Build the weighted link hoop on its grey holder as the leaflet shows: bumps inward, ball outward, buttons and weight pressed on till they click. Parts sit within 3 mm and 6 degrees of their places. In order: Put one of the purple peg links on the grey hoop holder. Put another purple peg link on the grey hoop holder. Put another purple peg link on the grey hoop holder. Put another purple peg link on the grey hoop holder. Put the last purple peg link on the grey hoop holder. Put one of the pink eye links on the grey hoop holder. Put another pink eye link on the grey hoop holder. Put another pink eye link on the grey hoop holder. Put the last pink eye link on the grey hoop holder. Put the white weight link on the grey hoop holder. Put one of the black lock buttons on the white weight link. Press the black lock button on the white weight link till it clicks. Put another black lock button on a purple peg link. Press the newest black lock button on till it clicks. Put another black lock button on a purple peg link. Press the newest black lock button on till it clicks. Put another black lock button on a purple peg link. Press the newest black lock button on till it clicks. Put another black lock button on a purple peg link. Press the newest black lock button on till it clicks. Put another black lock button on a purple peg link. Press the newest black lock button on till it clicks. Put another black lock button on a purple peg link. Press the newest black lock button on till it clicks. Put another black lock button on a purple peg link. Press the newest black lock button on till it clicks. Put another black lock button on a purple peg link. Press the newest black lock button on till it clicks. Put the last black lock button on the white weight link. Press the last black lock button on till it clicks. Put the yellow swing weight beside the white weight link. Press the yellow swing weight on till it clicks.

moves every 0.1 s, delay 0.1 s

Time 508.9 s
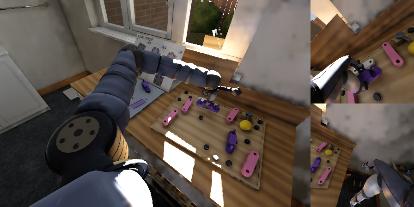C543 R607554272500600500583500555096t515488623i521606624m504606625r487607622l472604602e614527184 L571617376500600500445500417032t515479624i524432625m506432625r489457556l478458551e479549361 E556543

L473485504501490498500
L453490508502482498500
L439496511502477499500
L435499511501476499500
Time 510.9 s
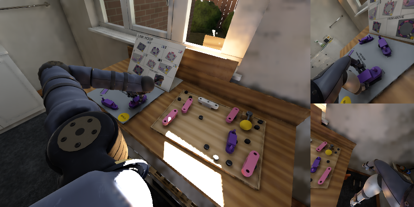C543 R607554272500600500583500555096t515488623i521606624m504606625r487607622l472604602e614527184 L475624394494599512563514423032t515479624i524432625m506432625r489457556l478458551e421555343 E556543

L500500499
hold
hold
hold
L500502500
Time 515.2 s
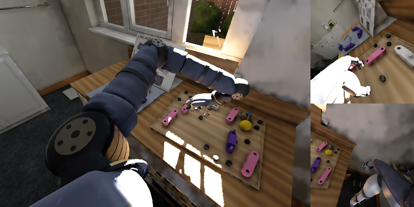C543 R607554272500600500583500555096t515488623i521606624m504606625r487607622l472604602e614527184 L556616357499600500581500441062t515492624i524415625m506415625r490460566l479461560e500543356 E556543

L549499459500495499500e554496469
L547500457500496500500e553495463
L545503455500496500500e549502461
L543505457500496499500e541508462
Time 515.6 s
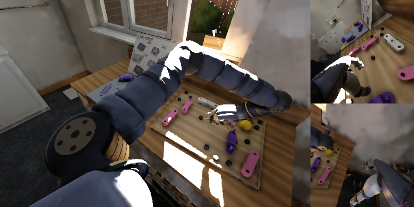C543 R607554272500600500583500555096t515488623i521606624m504606625r487607622l472604602e614527184 L577616339499600500585501447062t515492624i524415625m506415625r490460566l479461560e524541342 E556543

L529512468499497499500
L515516483499498500500
L505511494
L501504499500500499500
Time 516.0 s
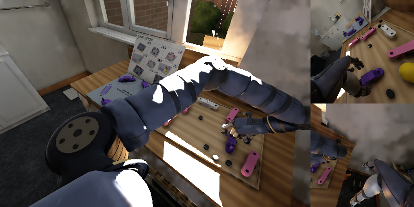C543 R607554272500600500583500555096t515488623i521606624m504606625r487607622l472604602e614527184 L588621327499600500587501451062t515492624i524415625m506415625r490460566l479461560e538546329 E556543

L500500500
hold
hold
hold
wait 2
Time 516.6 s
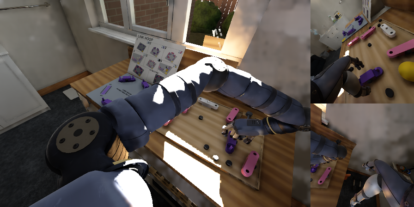C543 R607554272500600500583500556096t515488623i521606624m504606625r487607622l472604602e614527184 L588621327500600500587500450062t515492624i524415625m506415625r490460566l479461560e538546329 E556543

L499500500
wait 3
L500509501t500494500i500506500m500505500
L500518502
L499520501t500494500i500505500m500505500
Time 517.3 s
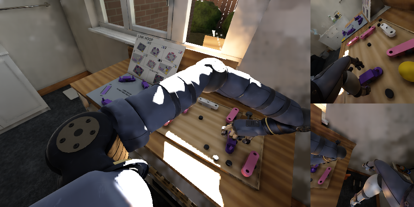C543 R607554272500600500583500555096t515488623i521606624m504606625r487607622l472604602e614527184 L588624328500600500587500451056t515489624i524418625m506417625r490460566l479461560e538547330 E556543

L500515501t500496500i500505500m500505500
L500508500t500496500i500505500m500505500
L500503500t500496500i500505500m500505500
Lt500496500i500505500m500505500
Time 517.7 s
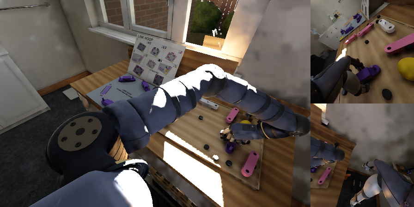C543 R607554272500600500583500555096t515488623i521606624m504606625r487607622l472604602e614527184 L588629328500600500587500450044t515483624i524425625m506424625r490460566l479461560e538551329 E556543

Lt500497500i500504500m500505500
Lt500496500i500504500m500505500
Li500504500m500505500
Lt500501500i500499500m500501500
Lt500495500i500501500m500502499r500500499l500500499
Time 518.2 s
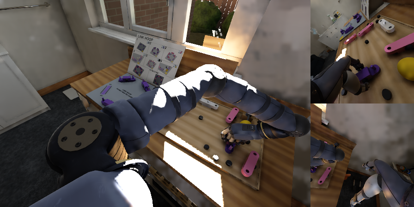C543 R607554272500600500583500556096t515488623i521606624m504606625r487607622l472604602e614527184 L587629328500600500587500450036t515481624i524430625m506430626r490460566l479461560e538551329 E556543

Lt501489498i500504499m500504498r500500497l500500497
Lt501485497i499507498m500506497l501500497
Lr500500497
L500499500t500486497i499508499m500508498r500500497l501499498
L500494500l500500498
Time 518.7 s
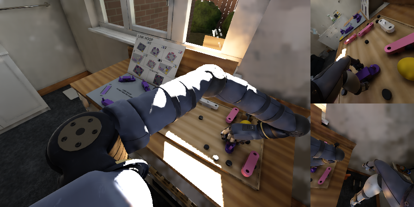C543 R607554272500600500583500556096t515488623i521606624m504606625r487607622l472604602e614527184 L587629328500600500587500450034t516479624i523430625m506430625r490460563l479461557e538551329 E556543

L500486500r500500497l500500498
L500475500l500500498e499483501
L500468500t501486497r500499497l500499498
L499477499
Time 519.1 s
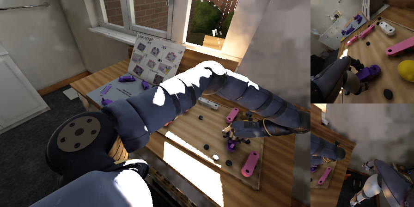C543 R607554272500600500583500556096t515488623i521606624m504606625r487607622l472604602e614527184 L588624328500600500587500451034t515479624i524430626m506430625r490460560l479460554e538548329 E556543

Lr500499498l500499498
L500500500
hold
Lr499499499l500499499
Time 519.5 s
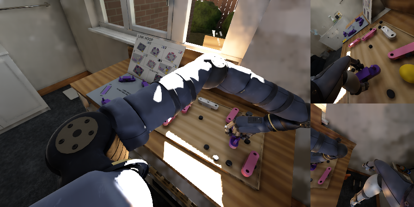C543 R607554272500600500583500556096t515488623i521606624m504606625r487607622l472604602e614527184 L587618328500600500587500451034t515479624i524430626m506430625r490459557l478459551e537544330 E556543

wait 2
Lr500498499
L499498501
L495492506501500501500
L490485514
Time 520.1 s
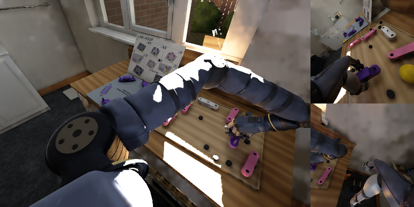C543 R607554272500600500583500555096t515488623i521606624m504606625r487607622l472604602e614527184 L587617329500600500587500450034t515479624i524431626m506430625r490457556l478458551e536543331 E556543

L478487530501498501500
L467492543
L460498549500497501500e463490531
L459499549501497501500e462491528
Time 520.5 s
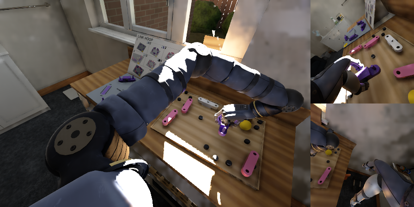C543 R607554272500600500583500556096t515488623i521606624m504606625r487607622l472604602e614527184 L575613345499600501588502453034t515479624i524431626m506430625r490457555l478458551e524539342 E556543

L459499547501497501500e463494525
L458499545501497501500e461495523
L456500544501497501500e458497521
L454500544501497501500e459497518
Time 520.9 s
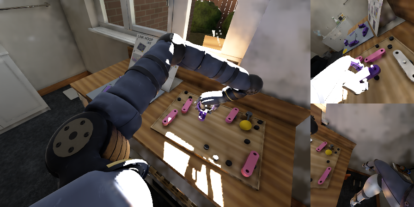C543 R607554272500600500583500556096t515488623i521606624m504606625r487607622l472604602e614527184 L559613363498600502590503456034t515479624i524431626m506430625r490457555l478458551e512537350 E556543

L453500542501497502500
L452499540
L451499538501497501500
L450499537501497501500e458500508
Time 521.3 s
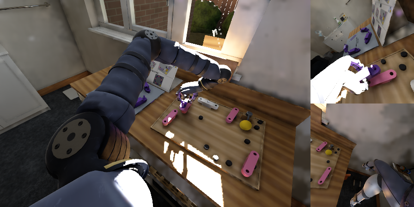C543 R607554272500600500583500556096t515488623i521606624m504606625r487607622l472604602e614527184 L539613380496600503591505460034t515479624i524431626m506430625r490457555l478458551e494537357 E556543

L448500536501497501500e458499505
L448500534501497501500e456506504
L446500532501497502500e456513503
L445500531501497502500e456513500
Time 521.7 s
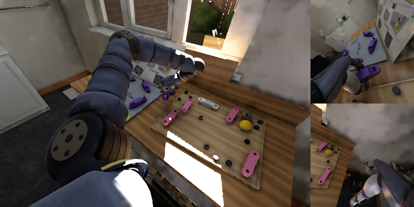C543 R607554272500600500583500556096t515488623i521606624m504606625r487607622l472604602e614527184 L514613398494600504593506465034t515479624i524431626m506430625r490457555l478458551e470539360 E556543

L444500529501497501500e455514497
L444499528501497501500e458514495
L443500526501497502500e461515493
L443499524502497502500e462516491
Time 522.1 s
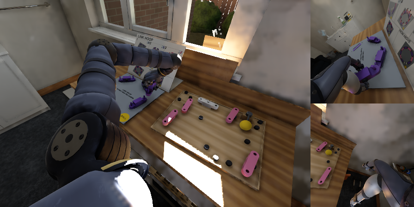C543 R607554272500600500583500556096t515488623i521606624m504606625r487607622l472604602e614527184 L490613410493600504595508469034t515479624i524431626m506430625r490457555l478458551e452546358 E556543

L441499521502497501500t502486497e463514489
L440500520501497501500
L440500518501497501500
L440500517501498501500
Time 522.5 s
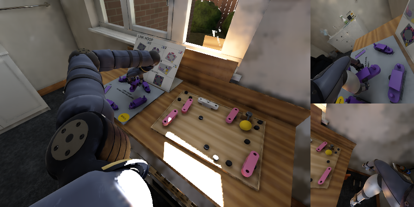C543 R607554272500600500583500556096t515488623i521606624m504606625r487607622l472604602e614527184 L464613419491600505596510473034t516479624i524431626m506430625r490457555l478458551e438551353 E556543

L440500515501498502500
L439499514501497502500
L439499512501497501500
L439502510502497501500
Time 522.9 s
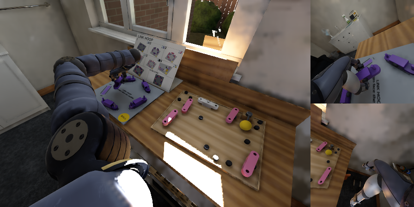C543 R607554272500600500583500556096t515488623i521606624m504606625r487607622l472604602e614527184 L438613425490599505597511477034t516479624i524431626m506431625r490457555l478458551e427555348 E556543

L445513507502498502500
L454524505501498502500
L472527503
L489524502501499501500
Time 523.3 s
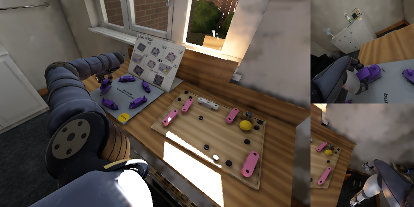C543 R607554272500600500583500556096t515488623i521606624m504606625r487607622l472604602e614527184 L419620428488599506597513479034t516479624i524430626m506431625r490457556l478458551e424557345 E556543

L499514500501500501500
hold
hold
hold
